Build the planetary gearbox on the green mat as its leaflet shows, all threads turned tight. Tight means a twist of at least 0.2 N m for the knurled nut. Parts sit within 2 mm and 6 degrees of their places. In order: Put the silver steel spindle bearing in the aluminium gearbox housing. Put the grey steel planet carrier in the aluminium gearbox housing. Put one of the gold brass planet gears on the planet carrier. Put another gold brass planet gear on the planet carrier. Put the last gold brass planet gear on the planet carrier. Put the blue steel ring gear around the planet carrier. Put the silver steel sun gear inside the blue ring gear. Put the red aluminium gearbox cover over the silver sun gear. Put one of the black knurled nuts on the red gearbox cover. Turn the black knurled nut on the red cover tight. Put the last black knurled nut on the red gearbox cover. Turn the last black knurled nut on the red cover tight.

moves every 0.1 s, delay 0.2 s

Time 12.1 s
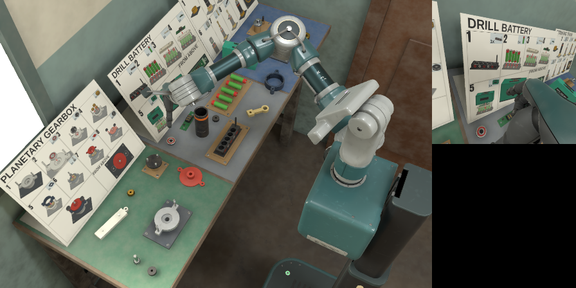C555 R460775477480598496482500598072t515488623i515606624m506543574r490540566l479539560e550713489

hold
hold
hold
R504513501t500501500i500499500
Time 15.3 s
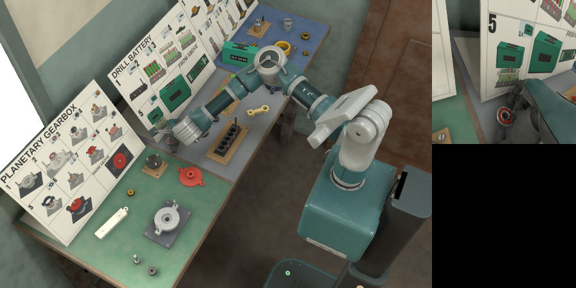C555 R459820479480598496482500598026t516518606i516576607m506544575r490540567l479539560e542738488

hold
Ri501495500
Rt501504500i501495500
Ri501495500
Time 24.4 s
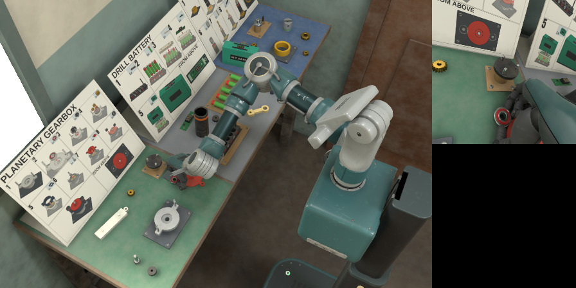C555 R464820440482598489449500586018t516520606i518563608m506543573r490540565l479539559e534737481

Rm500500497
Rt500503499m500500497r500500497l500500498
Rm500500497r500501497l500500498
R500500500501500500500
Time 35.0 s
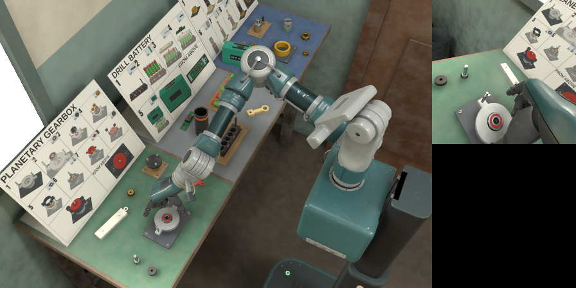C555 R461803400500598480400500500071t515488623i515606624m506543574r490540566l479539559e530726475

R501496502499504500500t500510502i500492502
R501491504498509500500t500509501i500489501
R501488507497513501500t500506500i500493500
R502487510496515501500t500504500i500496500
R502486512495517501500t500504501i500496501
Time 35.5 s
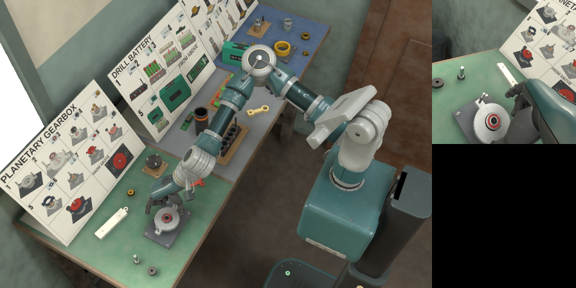C555 R461801402499598478400500506058t515497625i515597626m506543574r490540566l479539559e531725476

R502487514496518501500t500501500i500498500
R502489514496517501500
R502489515496517501500
R502491516496518502500
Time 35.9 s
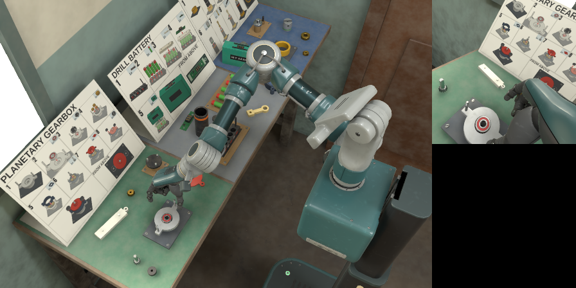C555 R461795407491596473405500531051t515502625i515592626m506543574r490540566l479539559e534724479

R502492517496518502500
R502493517496517502500
R502494517497517503500
R502495517497518503500e504500504
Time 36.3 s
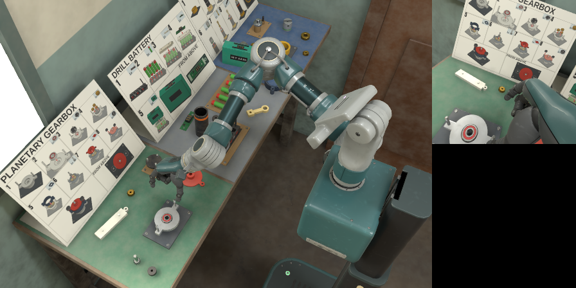C555 R461791415481594471416500555052t515501624i515592625m506543574r490540566l479539559e537724482

R502496517497518503500e502499501
R502497517498517503500
R501499518498517504500
R501499518498518504500
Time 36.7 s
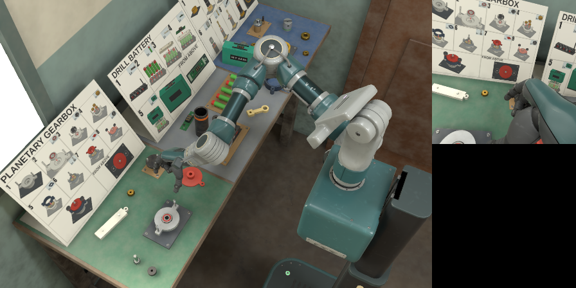C555 R461788423469591472433500575052t515501624i515592625m506543574r490540566l479539559e539724484

R501500517498518504500
R500501517498518504500
R500503517498518504500
R499504516499517504500
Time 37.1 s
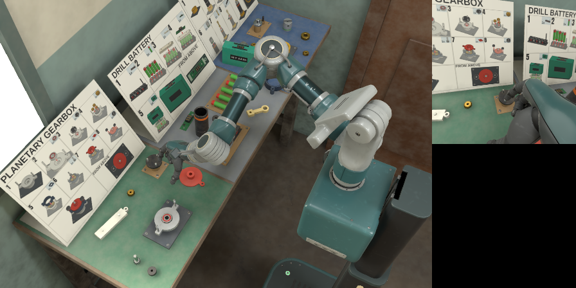C555 R461788431457588479455499589052t515501624i515592625m506543574r490540566l479539559e539726484

R499504516499517504500
R498506516499518504500
R497508515500518505500
R496510513501518505500
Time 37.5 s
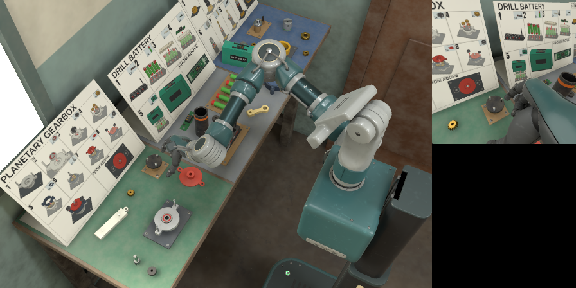C555 R460789439448585489480500598052t515501624i515592625m506543574r490540566l479539559e538729484

R496511511500518504500
R495512509500517504500
R493514507501516504500
R492515504501512503500
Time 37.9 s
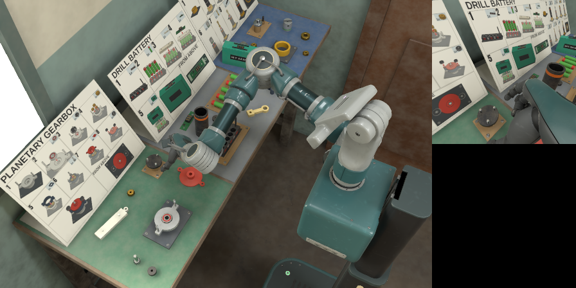C555 R458793446441581504507500600052t515501624i515592625m506543574r490540566l479539559e534734481

R491514501501508502500
R495508500
hold
R501500499
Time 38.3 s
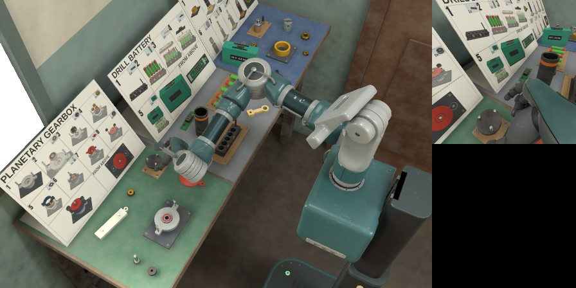C555 R455800449440578516525500597052t515501624i515592625m506543574r490540566l479539559e529739476

hold
R500500499
hold
R498502499t500506500i500494500
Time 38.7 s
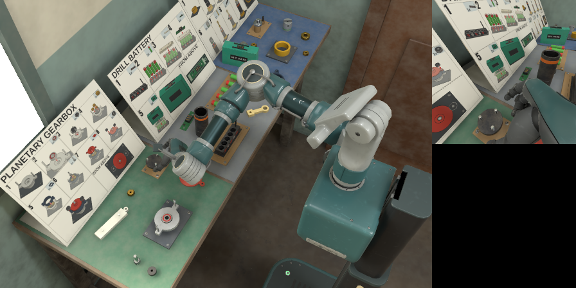C555 R454800450439578517526499597052t515501624i515592625m506543574r490540566l479539559e528740475

R493508501
R490512502t500505500i500494500
R490513501t500505500i500494500
R491511501t500505500i500494500
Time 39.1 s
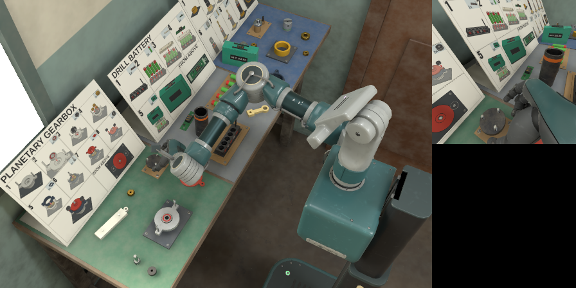C555 R452803450439578517526499597044t515506624i515587625m506543574r490540566l479539559e528741475

R492509501t500505500i500495500
R495506500t500504500i500495500
Rt500504500i500495500
R500500499t500503500i499500500
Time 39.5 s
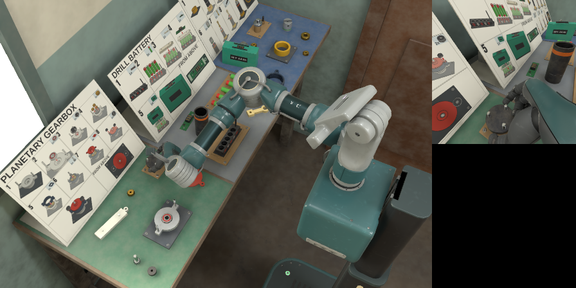C555 R448808451439578517526499597036t515511624i515581625m506543574r490540566l479539559e526744472

Rt500504500i500501500
Rt500503500i500496500
Rt500508499i501490499m500500498r500500498l500500498
Rt501513498i502485498m500500497r500500497l501500497
Rt501514498m500500497
Rt501515498i501485498m500500497r500500497l501501497
Rm500500497r500500497
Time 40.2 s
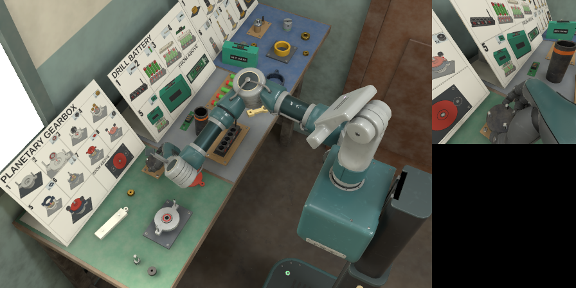C555 R448808451439578516525499597031t515515624i515578625m506543572r490540564l479539558e526744472

Rm500500497l500500498
R501495499i501485498m500500497r500500497l500500498
R501487499
R501477497500498500500m500500497r500501497l500501498
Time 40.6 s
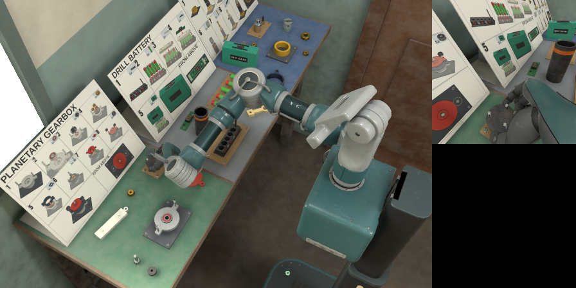C555 R448808451439578516525499597031t515515624i515578625m506543568r491540561l479540555e526744472

R502471495500495500500
R503472491500490500500
R504478486500485500500m500501498r499501499l500501499
R505483483500481500500
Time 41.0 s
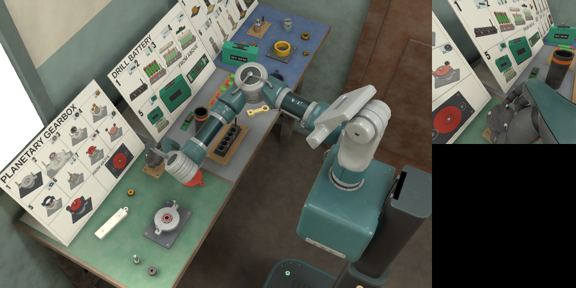C555 R448800451439578514522499598030t514515624i515578625m506543565r491541557l479540552e527739474

R505486482500480501500
R506488481500480501500m500501499r500501499
R506489479500481500500
R506490478500481500500
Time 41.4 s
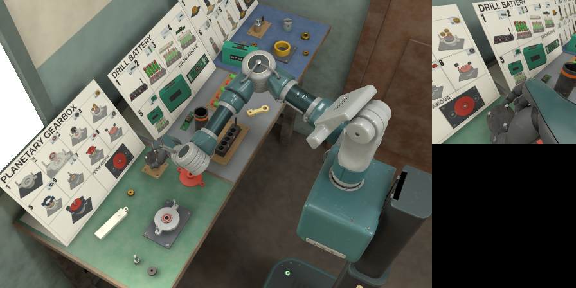C555 R450792444437578498497500600031t515515624i515578625m506544563r490542557l478541551e532733479

R505491478500480500500
R506493479500480500500
R506493479500481500500
R505494478500481500500e509493506
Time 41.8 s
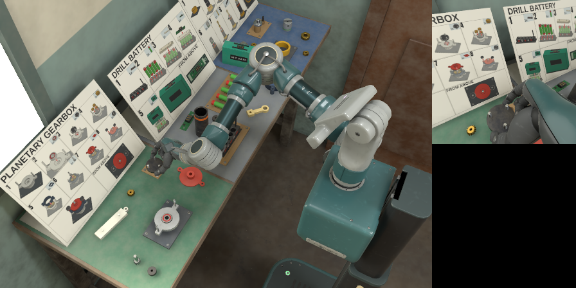C555 R452788434440578480468500595031t515515624i515578625m506545563r490542556l478541551e537730483

R505494477500480500500
R506495477500480500500
R506496478500481501500
R505496478500481501500
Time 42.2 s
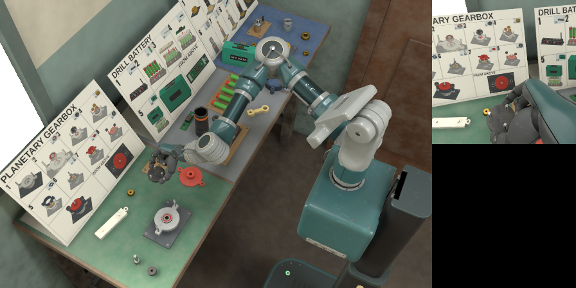C555 R455786425449578464442500581031t515515624i514578625m506545562r490542556l478541551e541727486

R505497476500480500500
R505498476500480500500
R505499477500480500500e501494499
R504501477500481500500
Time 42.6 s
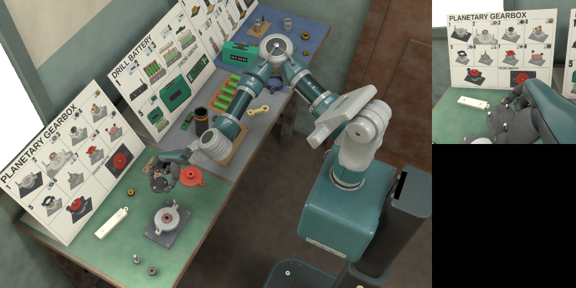C555 R457785415461578450421500561031t515515624i514578625m506545562r490542556l478541551e544727488

R504502477500481500500
R504507480500482500500
R503512484500483500500
R502518489500488500500
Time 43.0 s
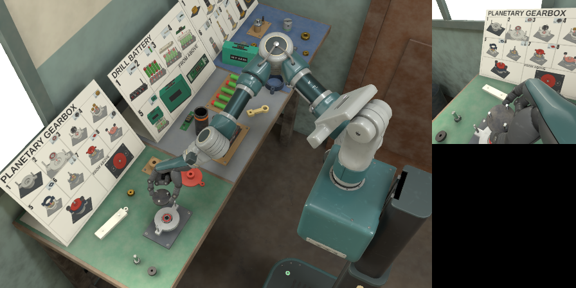C555 R460785405477578441407500536031t515515624i514578625m506545562r490542556l478541551e543725487

R501523494500494500500
R501520498
R501510499
hold
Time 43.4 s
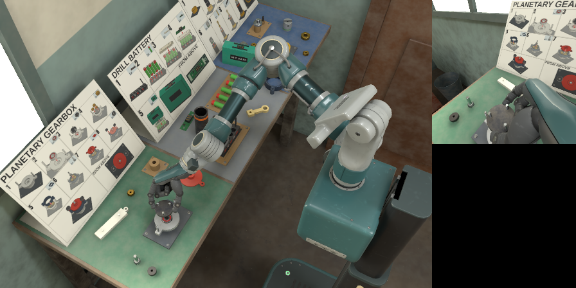C555 R461793400488578438402500519031t515515624i514578625m506545562r490542556l478541551e541728486

hold
R501504499501500501500
R501508499501500502500
R501510499
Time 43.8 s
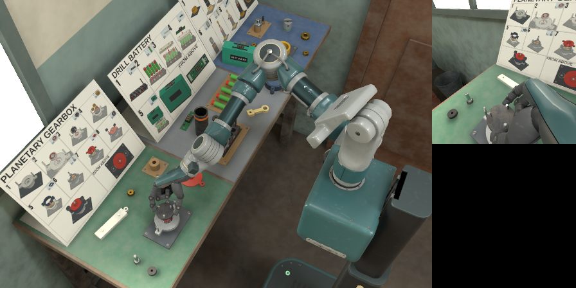C555 R461796400488578438402500518031t515515624i514578625m506545562r490542556l478541551e540730486

R500509499
R500511498
R500512498e498510499
R500513499e498508499
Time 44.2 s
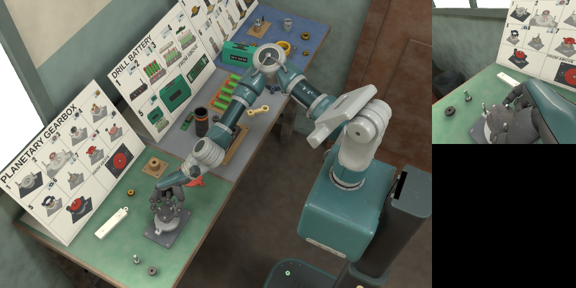C555 R461800400487578439402498518031t515515624i514578625m506545562r490542556l478541551e540735487

R501511499
hold
R501502498
hold
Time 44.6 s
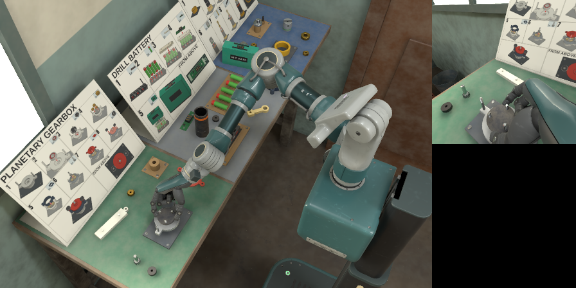C555 R461805400487578439402498518032t515515624i514577625m506545562r490543556l478541551e540739487

hold
R501500498500501500500t501507499i501492499
Rt500499500i500499500
R501500498500501499500i500501500
Rt500499500i500502500
